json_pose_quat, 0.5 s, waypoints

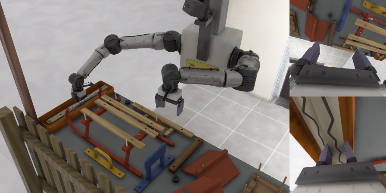R 464 -666 63, 0 0 -100, 13 99 0, 35. L 599 63 436, 0 0 -100, 0 -100 0, 94. Base. Camera 1506 543 1298, -65 -44 -62, -55 84 -2
{"right": {"position": [0.464, -0.666, 0.063], "rotation": [0.000, -0.066, -0.998, 0.001], "gripper": 0.035}, "left": {"position": [0.599, 0.063, 0.436], "rotation": [0.000, 1.000, 0.000, 0.000], "gripper": 0.094}, "base": [0.000, 0.000, 0.000]}

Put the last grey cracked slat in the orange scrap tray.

{"right": {"position": [0.464, -0.666, 0.021], "gripper": 0.024}}
